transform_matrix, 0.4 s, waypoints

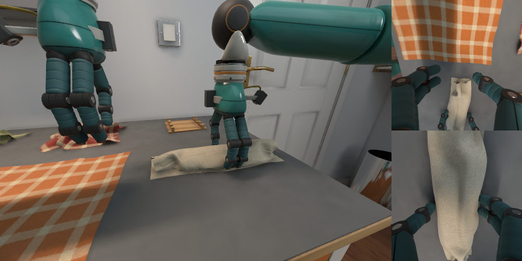R 452 -140 201, 1 0 -100, -100 -5 -1, 74, tips 0 -46 145, 12 45 147, -12 45 147. L 423 83 288, 1 0 -100, 100 6 1, 55, tips 0 36 145, 12 -36 146, -12 -36 146. Base. Head -12 20. Camera 190 -20 352, 92 -20 -34, -21 -98 0
right matrix: 0.052 -0.999 0.011 0.452 -0.999 -0.052 0.000 -0.140 0.001 -0.011 -1.000 0.201; gripper: 0.074; thumb: 0.000 -0.046 0.145; index: 0.012 0.045 0.147; middle: -0.012 0.045 0.147
left matrix: -0.057 0.998 0.011 0.423 0.998 0.057 -0.002 0.083 -0.002 0.010 -1.000 0.288; gripper: 0.055; thumb: 0.000 0.036 0.145; index: 0.012 -0.036 0.146; middle: -0.012 -0.036 0.146
base: 0.000 0.000 0.000
head: -0.211 0.351

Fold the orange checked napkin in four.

right matrix: 0.052 -0.999 0.001 0.452 -0.999 -0.052 0.002 -0.140 -0.002 -0.001 -1.000 0.207; gripper: 0.080; thumb: 0.000 -0.049 0.145; index: 0.012 0.048 0.147; middle: -0.012 0.048 0.147
left matrix: -0.043 0.999 0.011 0.422 0.999 0.043 -0.002 0.088 -0.003 0.010 -1.000 0.288; thumb: 0.000 0.037 0.145
head: -0.209 0.351
